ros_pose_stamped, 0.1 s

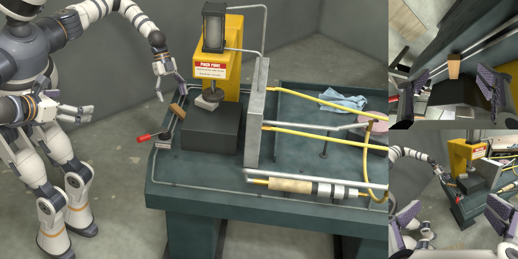R 390 -158 1020, 11 90 -43, 98 -16 -10, 120. L 376 372 718, 43 -29 -85, 45 89 -8, 95. Camera 1153 -873 1704, -38 69 -62, 88 47 -2
right_pose: {position: {x: 0.3904, y: -0.1576, z: 1.0195}, orientation: {x: -0.662, y: -0.525, z: -0.379, w: 0.378}}
right_gripper: {position: 0.1200}
left_pose: {position: {x: 0.3760, y: 0.3721, z: 0.7183}, orientation: {x: 0.215, y: 0.938, z: -0.099, w: 0.252}}
left_gripper: {position: 0.0953}

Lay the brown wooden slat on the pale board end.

right_pose: {position: {x: 0.3903, y: -0.1576, z: 1.0195}, orientation: {x: -0.662, y: -0.525, z: -0.379, w: 0.378}}
left_pose: {position: {x: 0.3836, y: 0.3681, z: 0.6962}, orientation: {x: 0.216, y: 0.938, z: -0.096, w: 0.254}}
left_gripper: {position: 0.0676}
